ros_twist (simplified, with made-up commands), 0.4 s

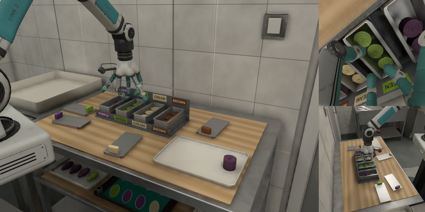R 603 174 119, 2 0 -100, 98 21 2, 42, tips 0 -29 147, 110 -36 132, 17 24 147, -17 23 146, -112 -37 130. Base. Camera -31 -641 492, 65 65 -39, 70 -71 -2

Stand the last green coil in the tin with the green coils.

twist: {linear: {x: 0.001, y: 0.001, z: 0.001}, angular: {x: 0.01, y: -0.03, z: 0.00}}
gripper: {position: 0.041}
thumb: {thumb_x: 0.000, thumb_y: 0.000, thumb_z: 0.000}
index: {index_x: 0.003, index_y: 0.001, index_z: -0.004}
middle: {middle_x: -0.001, middle_y: -0.002, middle_z: 0.000}
ring: {ring_x: 0.000, ring_y: 0.000, ring_z: 0.000}
little: {little_x: 0.000, little_y: 0.000, little_z: 0.000}
cmd_vel: {linear: {x: 0.000, y: 0.000}, angular: {z: 0.000}}
